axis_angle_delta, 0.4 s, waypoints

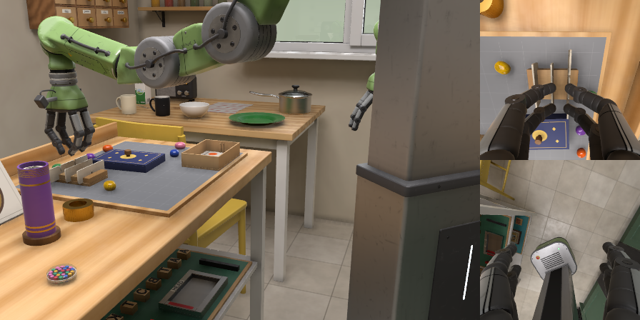R 368 -271 105, 4 2 -100, -40 -91 -3, 126, tips 18 -74 147, 18 74 147, -18 74 147, -18 -74 147. L 521 518 88, -1 -1 -100, 70 71 -1, 12, tips 18 14 146, 18 -14 147, -18 -14 147, -18 14 147. Base. Camera -620 578 377, 88 -38 -29, -40 -92 0

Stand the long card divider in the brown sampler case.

right position: -0.1 -0.1 0.0
left position: 0.1 0.8 0.0; rotation: 0.78 -0.60 0.21 0.5; gripper: 1.3; thumb: 0.0 0.0 0.1; index: 0.0 -0.1 0.0; middle: 0.0 0.0 0.0; ring: 0.0 0.0 0.0
base: 0.0 0.0 -0.1
